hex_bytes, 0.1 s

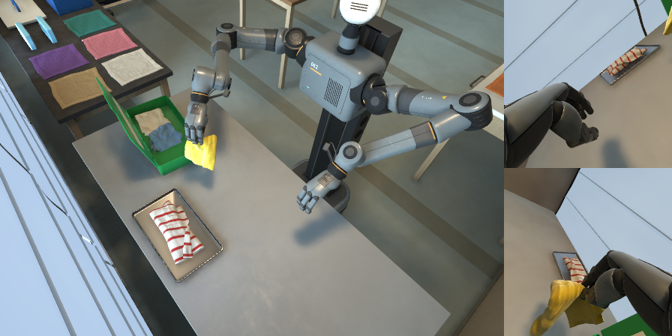R -167 866 780, -6 98 -19, -20 -20 -96, 0, tips 16 37 124, 24 51 125, 6 51 125, -13 47 121. L 213 923 561, -16 98 -12, 77 20 61, 26, tips 17 -26 123, 25 -68 124, 6 -68 124, -14 -68 121. Base. Camera 1106, 2 80 60, 100 -3 0

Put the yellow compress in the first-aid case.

78B8017FD7E17E189FFFF800800800800800800800800800800800800800800800800800800BA1800800800800800800800800800800800800800800800
